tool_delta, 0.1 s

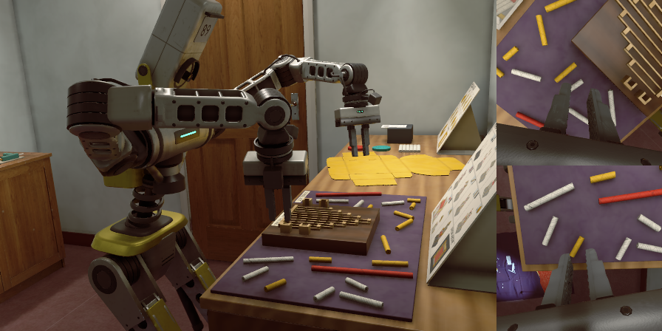R 41 296 848, 4 97 23, 98 1 -21, 17. L 286 275 1251, 3 98 -20, -99 0 -16, 21. Base. Camera 457, -1 23 97, 100 6 0

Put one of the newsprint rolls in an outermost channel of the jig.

R484523521493504523500 L490479518508503464500 B500500500
